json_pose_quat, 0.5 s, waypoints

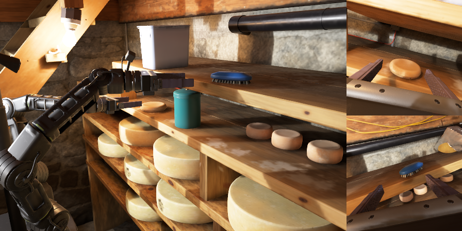R 495 -394 1592, 94 -35 -3, -35 -94 0, 110. L 523 102 1423, 99 10 -9, 10 -99 0, 110. Camera -40 -1211 1751, 49 83 -27, 86 -52 -3
{"right": {"position": [0.495, -0.394, 1.592], "rotation": [0.124, 0.706, -0.130, 0.685], "gripper": 0.110}, "left": {"position": [0.523, 0.102, 1.423], "rotation": [0.035, -0.736, -0.038, -0.675], "gripper": 0.110}}

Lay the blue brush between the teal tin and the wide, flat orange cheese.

{"right": {"position": [0.533, -0.438, 1.612], "rotation": [0.149, 0.702, -0.155, 0.679]}, "left": {"position": [0.524, 0.102, 1.423], "rotation": [0.036, -0.737, -0.038, -0.674]}}
